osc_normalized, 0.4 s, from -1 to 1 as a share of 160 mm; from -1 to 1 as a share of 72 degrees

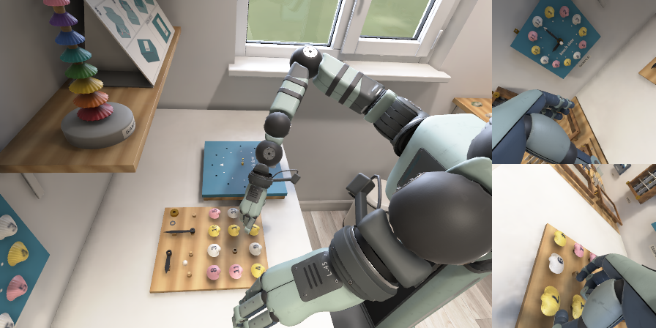R 471 -118 55, 0 0 -100, 58 82 0, 30, tips 13 10 91, 13 68 92, 5 37 62, -8 34 55. L 527 195 334, 0 0 -100, -100 0 0, 81, tips 13 10 103, 18 -89 104, 3 -89 105, -11 -90 102. Base. Camera 615 303 672, -19 -72 -67, -98 19 7

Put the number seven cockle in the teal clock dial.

[-0.001, 0.000, -0.040, 0.000, -0.003, 0.002, 0.27, 0.000, 0.000, 0.000, 0.000, 0.000, 0.000, 0.000, 0.000, 0.000, 0.000, 0.000, 0.000, -0.002, -0.004, 0.002, 0.000, 0.000, 0.000, -1.00, 0.000, 0.000, 0.000, 0.000, 0.000, 0.000, 0.000, 0.000, 0.000, 0.000, 0.000, 0.000, 0.000, 0.000, 0.000]
